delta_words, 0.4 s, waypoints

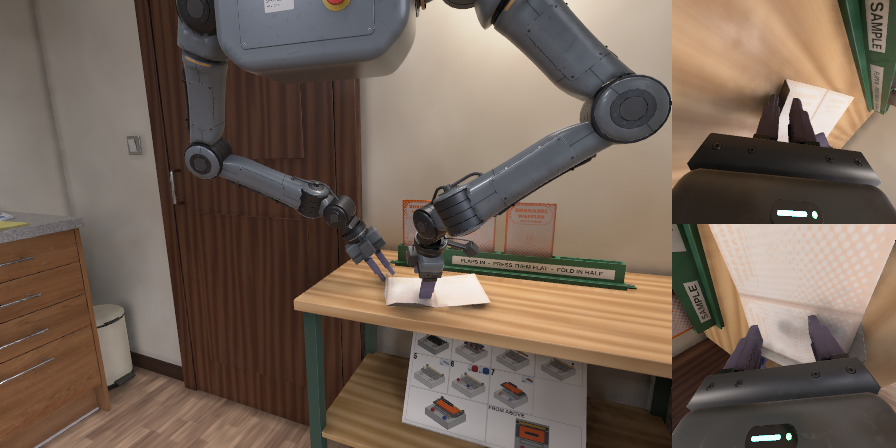R 199 331 866, 2 84 54, -2 54 -84, 65. L 122 339 958, 57 82 3, 82 -57 4, 18. Base. Camera 1164, -1 21 98, 100 3 0

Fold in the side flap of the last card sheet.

R down 5 tipaway 0 open 1 L right 15 down 7 near 2 tipaway 0 close 1 B500500500
